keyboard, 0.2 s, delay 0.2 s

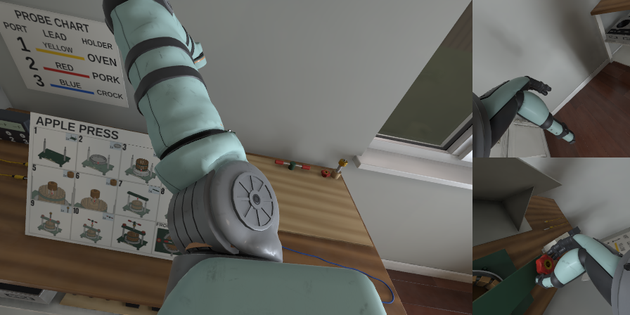R -194 333 589, 1 100 0, -98 1 -22, 43, tips 12 11 104, 18 67 106, 4 67 106. L -351 271 -453, 0 100 0, 100 0 -9, 81, tips 13 10 103, 18 -89 104, 3 -89 105. Base. Head -85 38. Camera 1344, 10 62 78, 99 -17 0

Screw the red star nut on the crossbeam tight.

R> r1 s1 q1 x14 thumb 0 2 0 index 0 -5 0 middle 0 -4 0
